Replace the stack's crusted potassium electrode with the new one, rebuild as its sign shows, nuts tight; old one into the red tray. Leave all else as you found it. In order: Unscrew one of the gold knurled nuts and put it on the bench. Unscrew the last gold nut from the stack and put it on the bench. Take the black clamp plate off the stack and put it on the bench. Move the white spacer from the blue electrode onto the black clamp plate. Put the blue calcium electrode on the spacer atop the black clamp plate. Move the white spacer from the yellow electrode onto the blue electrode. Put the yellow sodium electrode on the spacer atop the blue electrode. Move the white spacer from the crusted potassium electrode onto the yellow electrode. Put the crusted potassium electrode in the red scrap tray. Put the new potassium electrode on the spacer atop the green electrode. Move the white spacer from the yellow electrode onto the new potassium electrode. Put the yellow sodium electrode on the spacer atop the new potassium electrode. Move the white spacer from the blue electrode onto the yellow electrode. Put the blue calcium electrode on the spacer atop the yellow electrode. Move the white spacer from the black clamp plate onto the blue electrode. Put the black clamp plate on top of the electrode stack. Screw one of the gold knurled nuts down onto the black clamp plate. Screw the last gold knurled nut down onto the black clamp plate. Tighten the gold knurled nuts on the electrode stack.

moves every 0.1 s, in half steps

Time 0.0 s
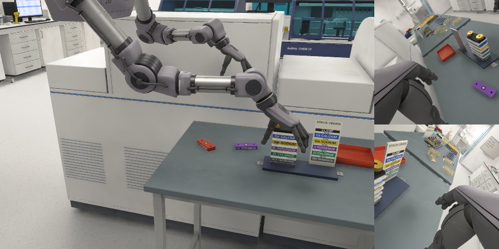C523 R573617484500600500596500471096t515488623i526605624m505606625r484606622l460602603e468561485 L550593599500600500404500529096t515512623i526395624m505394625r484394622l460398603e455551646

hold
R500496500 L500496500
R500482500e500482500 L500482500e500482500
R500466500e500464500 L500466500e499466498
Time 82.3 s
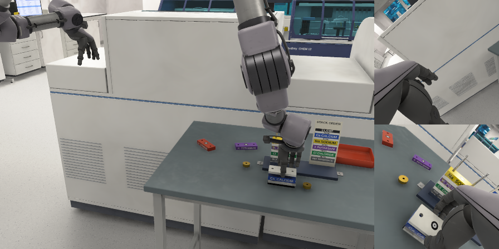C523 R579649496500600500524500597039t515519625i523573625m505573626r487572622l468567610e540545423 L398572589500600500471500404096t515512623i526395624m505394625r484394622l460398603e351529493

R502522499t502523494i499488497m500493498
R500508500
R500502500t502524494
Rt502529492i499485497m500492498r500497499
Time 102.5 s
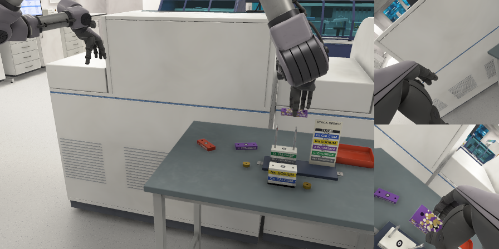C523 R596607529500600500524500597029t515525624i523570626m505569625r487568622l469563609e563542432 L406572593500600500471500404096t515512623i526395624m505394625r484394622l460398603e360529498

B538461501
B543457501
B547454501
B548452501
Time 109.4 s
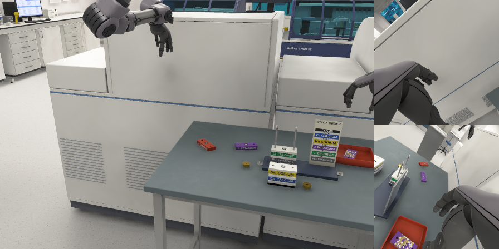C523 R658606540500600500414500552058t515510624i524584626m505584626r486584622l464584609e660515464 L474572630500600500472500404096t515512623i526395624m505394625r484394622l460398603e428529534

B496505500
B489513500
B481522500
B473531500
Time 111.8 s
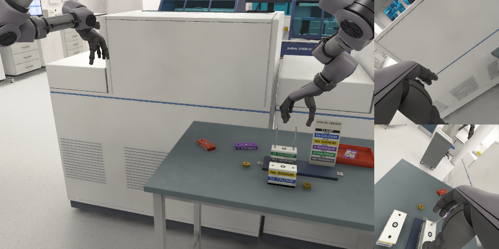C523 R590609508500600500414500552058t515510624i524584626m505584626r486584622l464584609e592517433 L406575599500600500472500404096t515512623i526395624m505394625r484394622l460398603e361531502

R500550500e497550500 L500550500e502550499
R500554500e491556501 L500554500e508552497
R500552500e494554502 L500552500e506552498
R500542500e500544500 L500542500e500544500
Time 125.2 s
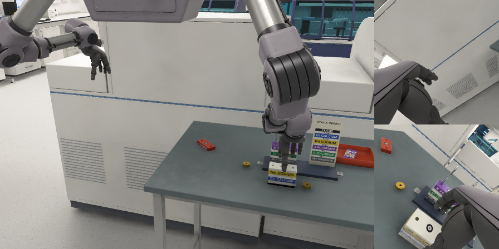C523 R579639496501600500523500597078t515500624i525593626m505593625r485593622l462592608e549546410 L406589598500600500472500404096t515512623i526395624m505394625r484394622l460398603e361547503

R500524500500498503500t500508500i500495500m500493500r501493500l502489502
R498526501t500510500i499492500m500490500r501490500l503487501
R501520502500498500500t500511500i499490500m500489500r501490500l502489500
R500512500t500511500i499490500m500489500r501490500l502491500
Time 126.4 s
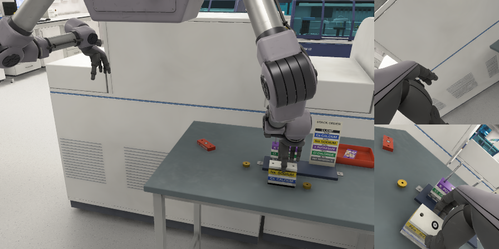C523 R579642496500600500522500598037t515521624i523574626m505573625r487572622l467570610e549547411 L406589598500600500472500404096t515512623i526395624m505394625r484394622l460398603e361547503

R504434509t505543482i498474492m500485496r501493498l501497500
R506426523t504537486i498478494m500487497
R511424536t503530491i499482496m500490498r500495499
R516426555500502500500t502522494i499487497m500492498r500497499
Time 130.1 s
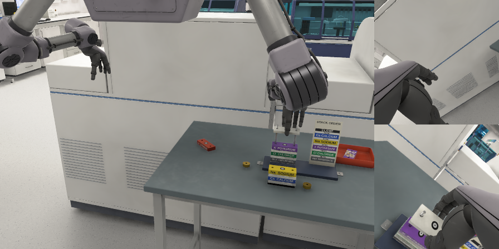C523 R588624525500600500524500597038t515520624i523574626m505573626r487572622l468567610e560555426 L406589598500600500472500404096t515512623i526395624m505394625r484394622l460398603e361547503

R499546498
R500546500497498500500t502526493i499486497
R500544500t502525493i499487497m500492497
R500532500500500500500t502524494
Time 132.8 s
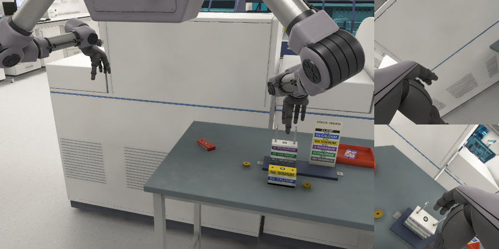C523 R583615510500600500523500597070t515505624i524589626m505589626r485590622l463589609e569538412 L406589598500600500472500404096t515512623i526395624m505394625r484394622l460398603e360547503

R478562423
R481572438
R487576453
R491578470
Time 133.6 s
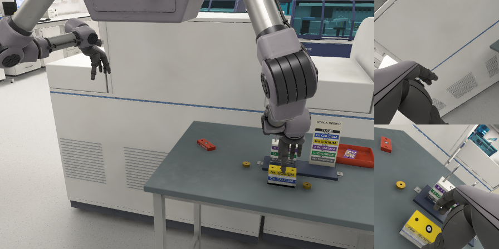C523 R579641496501600500524500597070t515505624i524589626m505589626r485590622l463589609e548547411 L406589598500600500472500404096t515512623i526395624m505394625r484394622l460398603e361547503

hold
R500500500
hold
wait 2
R498512501t500505500i500498500m500497500r500497500l501497500
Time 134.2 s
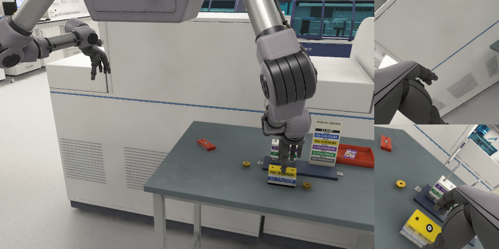C523 R579641496501600500524500597070t515505624i524589626m505589626r485590622l463589609e548547411 L406589598500600500472500404096t515512623i526395624m505394625r484394622l460398603e361547503

R498526501501498502500t500508500i499494500m500493500r501493500l501494500
R498528501t500511500i499491500m500490500r501490500l502492500
R500522500t500511500i499490500m500489500r501489500l502492499
R500514500t500511500i499490500m500489500r501490500l502492499
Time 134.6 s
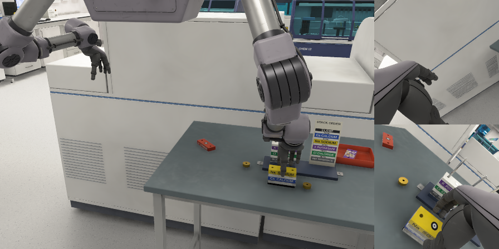C523 R579646496500600500523500597049t515516624i523580626m505579626r486579622l465579610e547550414 L406589598500600500472500404096t515512623i526395624m505394625r484394622l460398603e361547503

Rt500510500i499489500m500489500r501490500l502491500
Rt500509500i499489500m500489500r501490500l502491500
Rt500508500i499494500m500494500r500495500l501495500
Rt501510497i500495498m500497498r500495500l501495500
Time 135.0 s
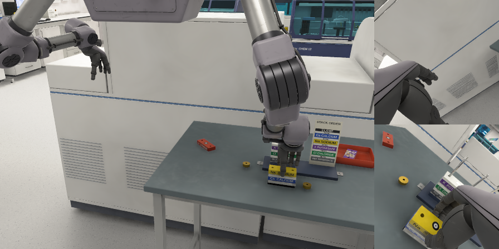C523 R579647496500600500523500597032t515522625i523570626m505569626r487568622l467568609e546550414 L406589598500600500472500404096t515512623i526395624m505394625r484394622l460398603e361547503

R499498498t503533488i499485495m500493496r500496499
R500486500t506549474i498474490m500486494r501493498
R501470502t507552470i498470488m500484493r501491497
R502450503t508552470i497468487m500481493
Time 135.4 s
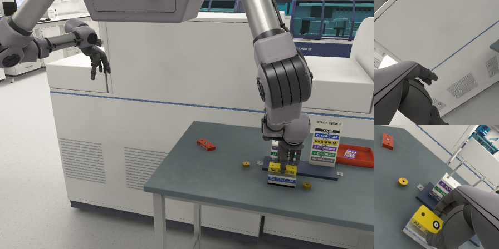C523 R579644496500600500523500597029t515526624i523570625m505570625r487569622l468565609e547549412 L406589598500600500472500404096t515512623i526395624m505394625r484394622l460398603e360547503

R504436509l500498500
R505426518
R509422530t507550471i497469488m500482493
R514424544t507548474i498471489m500483493r501491497
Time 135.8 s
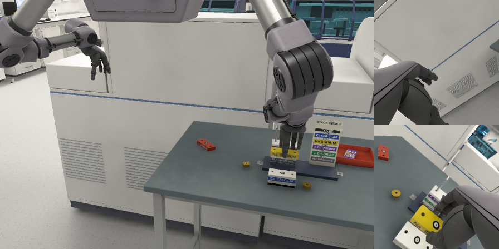C523 R580630500500600500523500597029t515526624i523570625m505569626r487568622l468564609e555541408 L406589598500600500472500404096t515512623i526395624m505394625r484394622l460398603e360547503

R520428559t506545477i498472490m500484494r501492497
R524436576t506544478i498473490
R525444588t506543479i498474491m500485494r501493498
R524458583t505542480
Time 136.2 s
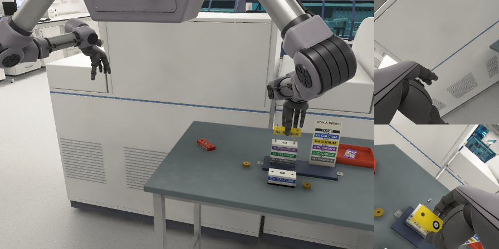C523 R585616514500600500523500597029t515525624i523570625m505569626r487568622l468563609e567541414 L406589598500600500472500404096t515512623i526395624m505394625r484394622l460398603e361547503

R519472569t505541481i498475492m500485495
R513494542
R506510523
R501512509
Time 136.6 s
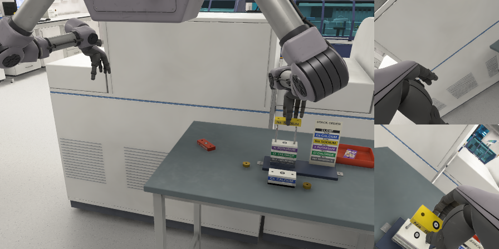C523 R588614525500600500523500597029t515525624i523570626m505570626r487568622l468563609e567548423 L406589598500600500472500404096t515512623i526395624m505394625r484394622l460398603e361547503

Rt505540482m500486495
hold
Ri498476492r500494498
hold
R499504498
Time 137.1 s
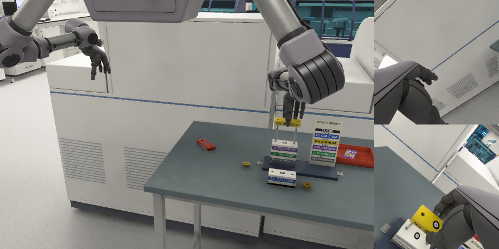C523 R588614525500600500523500597029t515525624i523570626m505570626r487569622l468563609e567549423 L406589598500600500472500404096t515512623i526395624m505394625r484394622l460398603e361547503

R499508498497498500500i498475492m500485495
R499510498
R501508502
R500506500
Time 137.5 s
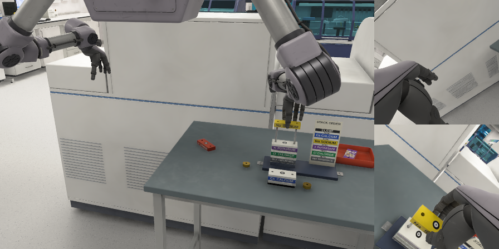C523 R588616525500600499522501597029t515525624i523570626m505570626r487569622l468563609e565550424 L406589598500600500472500404096t515512623i526395624m505394625r484394622l460398603e361547503

R500502500
hold
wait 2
R500508500
R500514500501500502500
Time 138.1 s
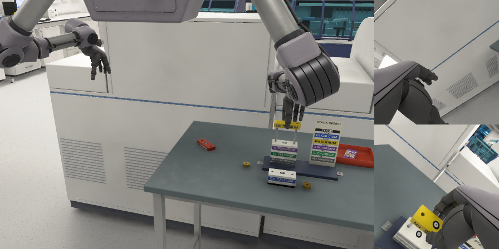C523 R588617525500600499522501597029t515525624i523570626m505570626r487569622l468563609e565551424 L406589598500600500472500404096t515512623i526395624m505394625r484394622l460398603e361547503

R500516500
R500512500
hold
hold
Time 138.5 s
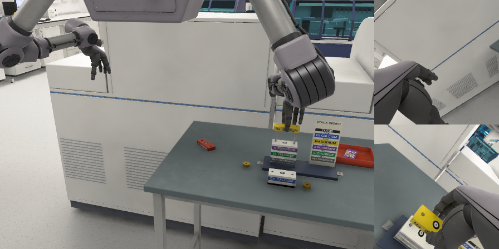C523 R587620525499600499522501597029t515525624i523570626m505570626r487569622l468563609e563552425 L406589598500600500472500404096t515512623i526395624m505394625r484394622l460398603e361547503

R501500502
hold
R500502500t504539483i498476492
R500510500
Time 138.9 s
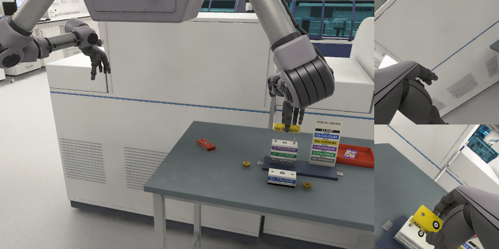C523 R588620525499600500522501597029t515525624i523570626m505570626r487569622l468563609e563552425 L406589598500600500472500404096t515512623i526395624m505394625r484394622l460398603e361547503

R500522500
R498534501502500499500
R500540500
R500540500t505540482i498475492
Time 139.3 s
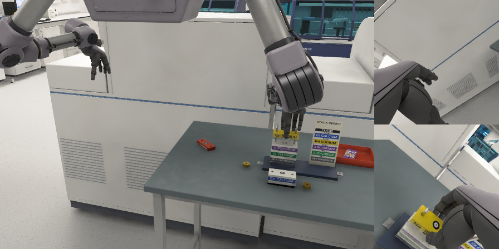C523 R587627525500600500522500597029t515525624i523570626m505569626r487569622l468563609e559556427 L406589598500600500472500404096t515512623i526395624m505394625r484394622l460398603e361547503

R500536500
R500528500
R500520500499500498500
hold
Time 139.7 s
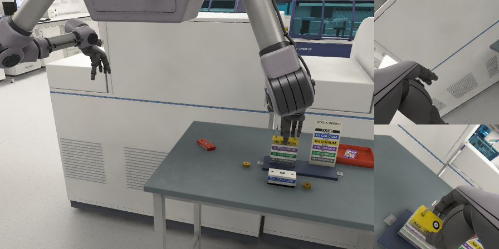C523 R587633525500600500522500597029t515525624i523570626m505569626r487568622l468563609e555559429 L406589598500600500472500404096t515512623i526395624m505394625r484394622l460398603e361547503

hold
hold
Rt502522494i499487497m500493498r500497499
Rt500499500i500499500m500499500r500499500
Ri500501500m500501500r500501500l500501500
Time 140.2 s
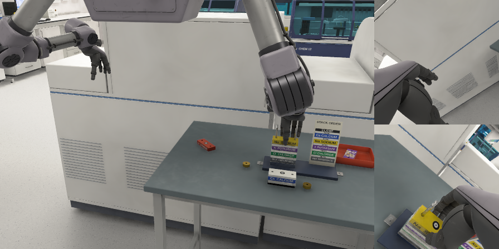C523 R587633525500600500522500597031t515523625i523570626m505570626r487569622l468563609e555559429 L406589598500600500472500404096t515512623i526395624m505394625r484394622l460398603e361547503

hold
Rt500501500i500501500m500501500r500502500l500502500
R500498500i500501500m500501500l500502500
R500488500t500497500i500505500m500505500r500505500l499505500
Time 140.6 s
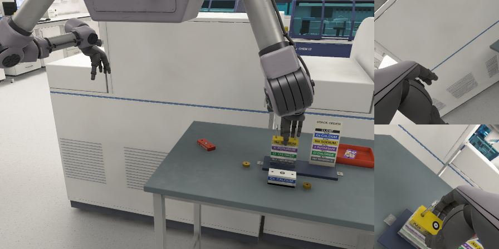C523 R587633525500600500522500597035t515522625i523572626m505571626r487571622l468565609e555559429 L406589598500600500472500404096t515512623i526395624m505394625r484394622l460398603e361547503

R500472500t500492499i501507499m500508499r499508500l498511500
R500452500t500490499i501509499m500509499r499510500l497513500
R500440500t500491500i501509500m500509500r499510500l498511500
R502434499t500491500i501510500m500510500r499511500l498511500
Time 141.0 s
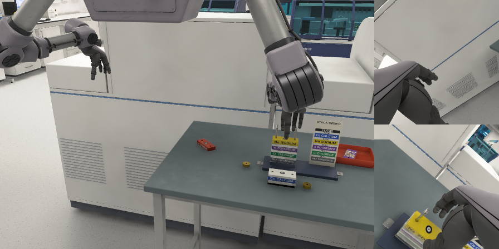C523 R587624525500600500522500597054t515512624i524582625m505582625r486581622l465579610e560555426 L406589598500600500472500404096t515512623i526395624m505394625r484394622l460398603e360547503

R500432497t500491500i501510500m500510500r499511500l498508500
R498440490t500490500i501510500m500510500r499510500l498507499
R493448476i501506500m500506500l499506498
R486476452i500501500m500502500r500501500
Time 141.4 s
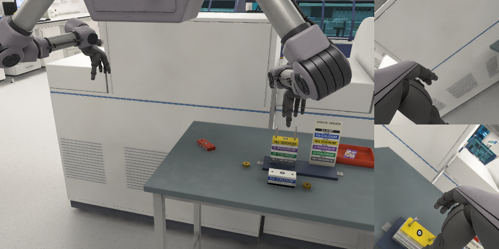C523 R587611522501600500522500597078t515501624i525594625m505594626r485594622l463590609e570544420 L406589599500600500472500404096t515512623i526395624m505394625r484394622l460398603e360547503

R479506429501502502500
R475534415r500499500
R477550418500502500500
R481564431
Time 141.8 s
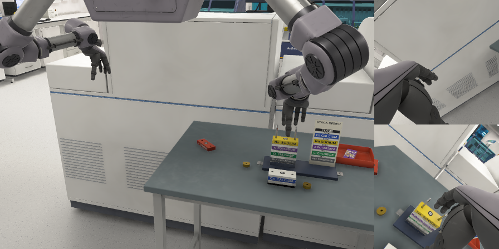C523 R582616507500600500524500597079t514500624i525594625m505594625r485593622l462592608e568535409 L406589598500600500472500404096t515512623i526395624m505394625r484394622l460398603e360547503

R484574445
R490580461
R492582471
R495580482500502500500
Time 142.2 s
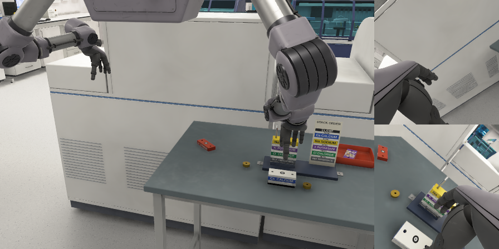C523 R580632497500600500524500597079t514500624i525593625m505594625r485593622l462592608e554542408 L406589598500600500472500404096t515512623i526395624m505394625r484394622l460398603e361547503

R498572490
R499558496
R500540497
R500520500
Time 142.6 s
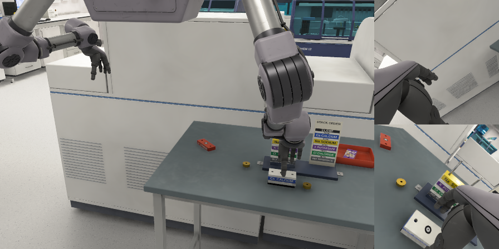C523 R579645496500600500525500597079t514500624i525593625m505594625r485593622l462592608e547549413 L406589598500600500472500404096t515512623i526395624m505394625r484394622l460398603e361547503

R500506500
hold
R500500500
R500502500t501503500i500498500m500498500r500499500l501493502
R500512500500498500500t501506500i499495500m500495500r500495500l502490502
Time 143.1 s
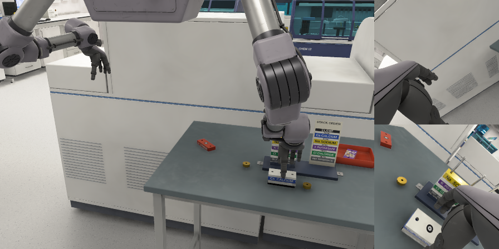C523 R579646496500600500524500597076t515501624i525592625m505592625r485593622l463588609e546550413 L406589598500600500472500404096t515512623i526395624m505394625r484394622l460398603e361547503

R502522499t500509500i499492500m500492500r501492500l502488501
R502524499t500511500i499490500m500490500r501490500l502489500
R500520500t500511500i499489500m500489500r501490500l502490500
R500512500t500511500i499489500m500489500r501490500l501496500
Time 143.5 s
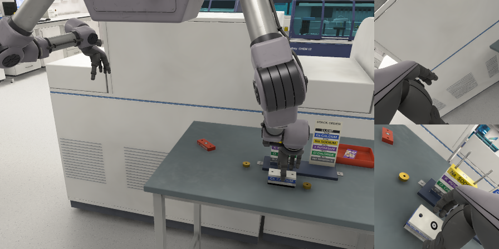C523 R579650496500600500524500597050t515514624i523579625m505580626r486580622l466574610e546552415 L406589598500600500472500404096t515512623i526395624m505394625r484394622l460398603e361547503

Rt500510500i499489500m500489500r501489500l501496500
Rt500504500i500497500m500498500r501493500l500499500
Rt502523494i499488497m500495498r500496500l500499500
Rt505544483i498478494m500490496r500494498
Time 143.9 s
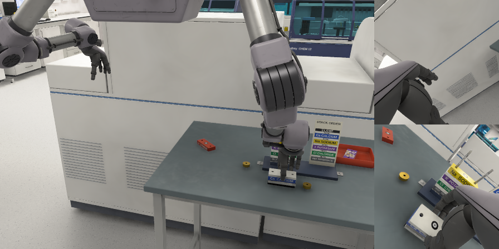C523 R579651496500600500524500597039t515520624i523574625m505574625r487573622l467572610e545552416 L406589598500600500472500404096t515512623i526395624m505394625r484394622l460398603e361547503

R500498500t506553473i498471490m500485495r501491498
R500484500t506551475i498470490m500485495
R501466502i497468489m500482494l501496500
R502444506t506546479i498471491m500483495r501491498
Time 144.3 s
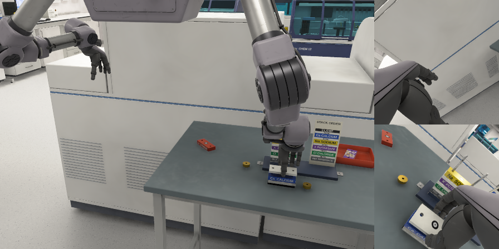C523 R579646496500600500524500597037t515522624i523574625m505574625r487573622l467570610e546550414 L406589598500600500472500404096t515512623i526395624m505394625r484394622l460398603e360547503

R502430510t505540484i498476493m500487496r501492498
R507420520t504533488i498480495m500489497r500495499
R509416530t503526493i499485497m500492498r500496499
R513414547t502517496i499489498m500494499r500497499
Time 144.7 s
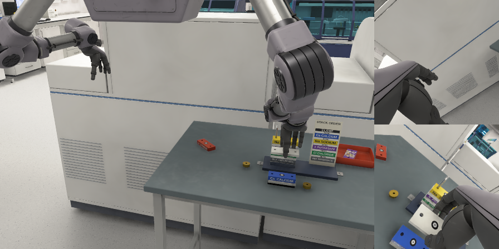C523 R581629501500600500524500597038t515521624i523574625m505574625r487573622l467568610e554543409 L406589598500600500472500404096t515512623i526395624m505394625r484394622l460398603e360547503

R518416563t501514497i499491498m500495499
R523424579t501513497
R526432589t501520496i499488498m500494499
R523450584t503530492i499483497m500491498r500497499
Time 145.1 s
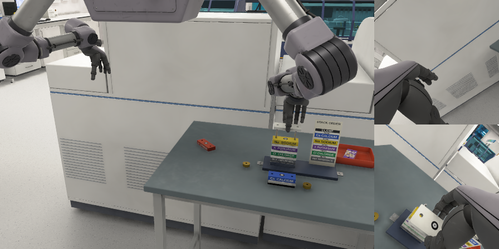C523 R586614518500600500524500597039t515520624i523574625m505573625r487573621l467568610e568542415 L406589598500600500472500404096t515512623i526395624m505394625r484394622l460398603e361547503

R517476566t504541485i498478494m500488497r500495499
R510504539
R507522520t504539486l500498500
R501520504t504536488i498479495r500495499
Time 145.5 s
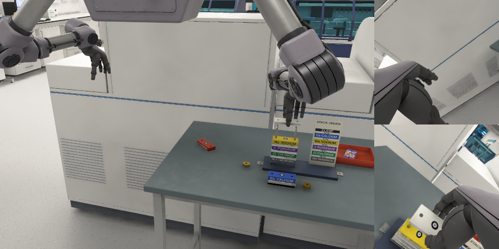C523 R588615525500600500524500597038t515521624i523574626m505573626r487573621l468567610e567549423 L406589598500600500472500404096t515512623i526395624m505394625r484394622l460398603e361547503

Rt503531490i499482495m500489497r500496499
Rt503526493i499485497m500491498
Rt502521495i499487497m500493498r500497500
R500502500t502517496i499489498m500494498r500498500
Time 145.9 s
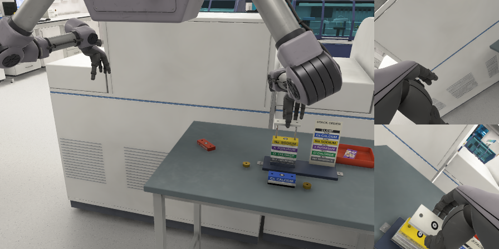C523 R588615525500600500524500597038t515520624i523574626m505573626r487573622l468566610e566550423 L406589598500600500472500404096t515512623i526395624m505394625r484394622l460398603e361547503

R500506500500500503500t501516497i499490498m500494499
R503512500501502504500
R503512500t502524494i499487497m500493498r500497499
R500510500t503529492i499485496m500492497
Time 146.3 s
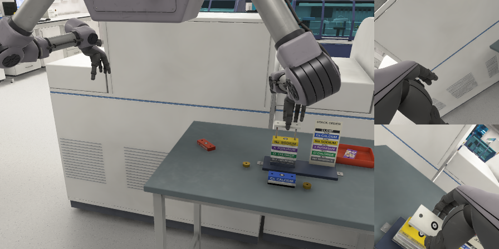C523 R588617525498600500525500597039t515519624i523573625m505573626r487572622l468566610e565551424 L406589598500600500472500404096t515512623i526395624m505394625r484394622l460398603e361547503

R498506501
R500504500t503531491i499484496m500491498
Rt503533490i499482496r500497500
Rt504534489m500490497
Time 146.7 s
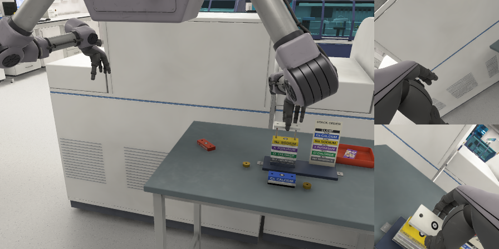C523 R588618525498600500525500597038t515520624i523573625m505573626r487573622l468566610e564551424 L406589598500600500472500404096t515512623i526395624m505394625r484394622l460398603e361547503

Rt504532490i499483496
R500506500t503529492i499483496m500491497r500496499
R500514500t503527493i499484497
R498516501t503525494i499486497m500492498
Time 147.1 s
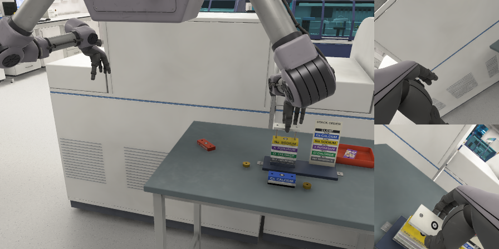C523 R588620525498600500525500597038t515520624i523573626m505573626r487572622l468566610e563552425 L406589598500600500472500404096t515512623i526395624m505394625r484394622l460398603e361547503

R500512500t502523494i499487497m500493498r500497500
R500506500t502521495i499488497r500498500
Rt502520496i499489498m500494499
Rt502522495i499487497m500493498r500497499
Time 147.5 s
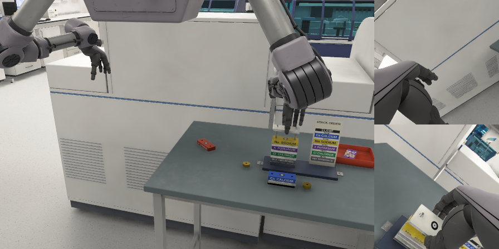C523 R588621525498600500525500597039t515519624i523574626m505573626r487573622l468566610e562553425 L406589598500600500472500404096t515512623i526395624m505394625r484394622l460398603e361547503

Rt502526493i499486497m500492498r500496499
R500500500
R500512500t502527493i499485497
R500524500t502529492i499484496m500491497
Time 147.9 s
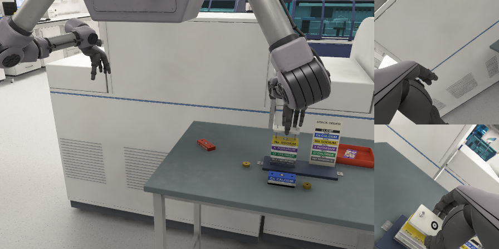C523 R588623525498600500525500597038t515520624i523573626m505573626r487572622l468566610e561554425 L406589598500600500472500404096t515512623i526395624m505394625r484394622l460398603e361547503

R500532500500498500500
R500536500t503528492
R500530500
R500520500
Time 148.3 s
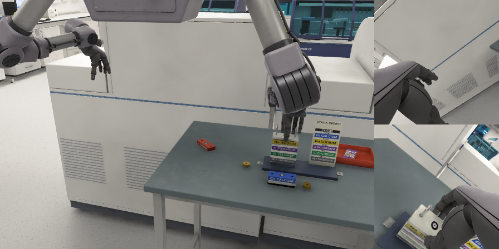C523 R588630525498600500524500597038t515520624i523573625m505573625r487572622l468566610e558557428 L406589598500600500472500404096t515512623i526395624m505394625r484394622l460398603e361547503

hold
hold
R500500500
hold
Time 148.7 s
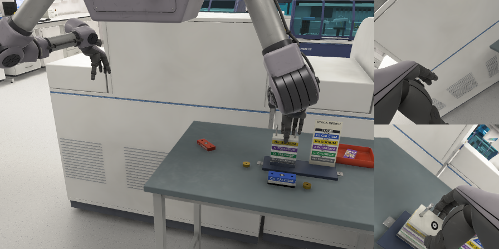C523 R588630525498600500524500597038t515520624i523573625m505573625r487572622l468566610e557557428 L406589598500600500472500404096t515512623i526395624m505394625r484394622l460398603e361547503

Rt502521496i499489498m500494499r500498500
Rt500507499i500496500m500498500r500499500
Rt500499500i500501500m500501500r500501500
Rl500501500
R502498499i500501500m500501500r500501500l500502500
R500488500t500500499i500501500m500501500r500501500
